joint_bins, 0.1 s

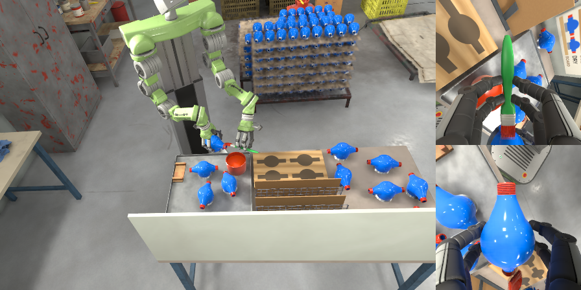R joints -19 -22 56 84 132 147 24, 415 -30 161, 2 21 -98, -52 84 17, 69, tips 19 -43 146, 18 42 146, -18 42 146, -18 -44 146. L joints -2 -28 87 46 53 -94 147, 573 75 203, 40 -43 -81, 32 -76 57, 12, tips 18 12 145, 18 -16 146, -18 -11 146, -18 10 145. Torso joints 722. Base. Camera 1538 -411 1396, -65 23 -73, 45 88 -12

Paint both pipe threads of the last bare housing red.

128 128 128 128 128 128 128 110 128 128 128 128 128 128 128 128 128 128 128 128 130 126 127 129 129 129 125 0 128 128 128 128 128 128 128 129 127 128 128 128 128 128 128 128
